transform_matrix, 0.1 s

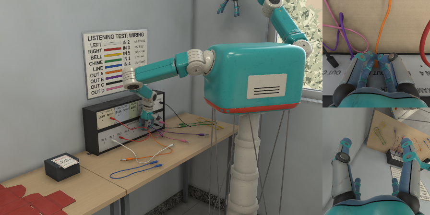R 478 -91 1488, 15 10 -98, -17 98 7, 126, tips 0 -73 123, 72 0 123, 0 72 123, -72 0 123. L 402 445 826, 14 9 -99, -98 18 -12, 6, tips 0 6 120, 7 0 121, 0 -14 123, -14 0 123. Base. Camera -1316 776 1485, 93 -23 -29, -24 -97 -1
right matrix: -0.975 -0.166 0.146 0.478 -0.152 0.983 0.099 -0.091 -0.160 0.074 -0.984 1.488; gripper: 0.126; thumb: 0.000 -0.073 0.123; index: 0.072 0.000 0.123; middle: 0.000 0.072 0.123; ring: -0.072 0.000 0.123
left matrix: -0.169 -0.976 0.140 0.402 -0.979 0.183 0.091 0.445 -0.115 -0.121 -0.986 0.826; gripper: 0.006; thumb: 0.000 0.006 0.120; index: 0.007 0.000 0.121; middle: 0.000 -0.014 0.123; ring: -0.014 0.000 0.123
base: 0.000 0.000 0.000

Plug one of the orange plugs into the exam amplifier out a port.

right matrix: -0.976 -0.165 0.144 0.480 -0.152 0.983 0.098 -0.090 -0.157 0.074 -0.985 1.488
left matrix: -0.169 -0.973 0.157 0.410 -0.978 0.185 0.099 0.450 -0.125 -0.137 -0.983 0.828; gripper: 0.000; thumb: 0.000 -0.016 0.103; index: -0.026 0.000 0.090; middle: 0.000 0.024 0.090; ring: 0.024 0.000 0.089
